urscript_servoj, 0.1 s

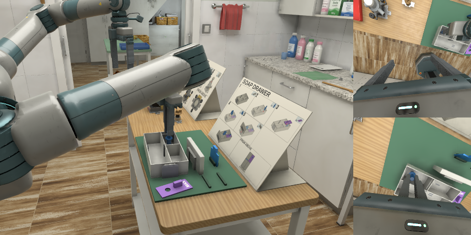R joints 104 5 -110 77 -72 75 -104, 646 51 80, 0 0 -100, -13 -99 0, 14. L joints 122 46 -99 99 -66 100 -127, 572 279 302, 0 0 -100, 0 -100 0, 128. Torso joints 630. Camera 64 -763 565, 56 73 -39, 80 -60 1
servoj([1.8134, 0.0808, -1.9213, 1.3524, -1.2593, 1.3088, -1.8187]) # right
rq_move(226) # right
servoj([2.1257, 0.7959, -1.7318, 1.7204, -1.1541, 1.7494, -2.2112]) # left
rq_move(0) # left
set_torso([0.630])

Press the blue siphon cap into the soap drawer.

servoj([1.8319, 0.0799, -1.9319, 1.3598, -1.2436, 1.3053, -1.8181]) # right
rq_move(254) # right
servoj([2.1298, 0.7962, -1.7302, 1.7217, -1.1514, 1.7521, -2.2094]) # left
set_torso([0.629])
